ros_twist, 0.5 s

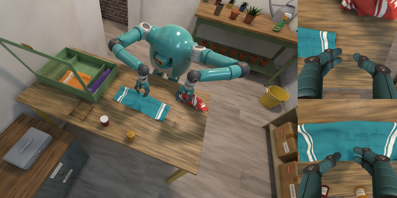R 477 14 121, -1 0 -100, -14 99 0, 26, tips 0 -22 145, 12 21 147, -12 21 147. L 405 295 182, 0 0 -100, -18 98 0, 24, tips 0 21 146, 12 -20 146, -12 -20 147. Base. Camera 1080 342 1021, -53 -23 -81, -52 85 9

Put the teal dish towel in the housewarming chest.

right_twist: {linear: {x: -0.003, y: 0.004, z: 0.001}, angular: {x: 0.02, y: 0.00, z: 0.04}}
right_gripper: {position: 0.026}
right_thumb: {thumb_x: 0.000, thumb_y: 0.000, thumb_z: 0.000}
right_index: {index_x: 0.000, index_y: 0.000, index_z: 0.000}
right_middle: {middle_x: 0.000, middle_y: 0.000, middle_z: 0.000}
left_twist: {linear: {x: -0.002, y: 0.001, z: 0.002}, angular: {x: 0.01, y: -0.01, z: 0.01}}
left_gripper: {position: 0.024}
left_thumb: {thumb_x: 0.000, thumb_y: 0.000, thumb_z: 0.000}
left_index: {index_x: 0.000, index_y: 0.000, index_z: 0.000}
left_middle: {middle_x: 0.000, middle_y: 0.000, middle_z: 0.000}
cmd_vel: {linear: {x: 0.000, y: 0.000}, angular: {z: 0.000}}
